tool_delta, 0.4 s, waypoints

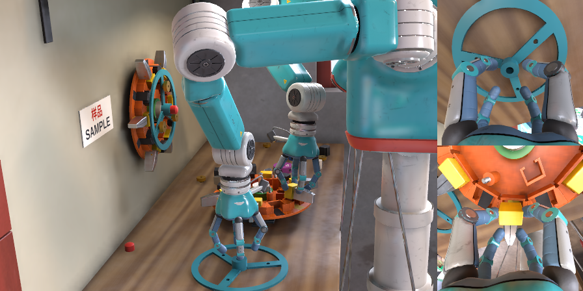R 165 494 1264, -11 99 -9, 99 11 4, 34, tips 0 -27 123, 30 0 123, 0 20 123, -20 0 123. L 17 542 1062, 1 100 1, 100 -1 5, 50, tips 0 32 123, 32 0 124, 0 -31 123, -31 0 123. Base. Camera 592, -1 29 96, 100 5 0

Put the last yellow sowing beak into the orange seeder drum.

R502501510494507500485t500510496i484500495m498485493r516500493 L500500500500500500501t500500500i500500500m500500500r500500500 B500500500
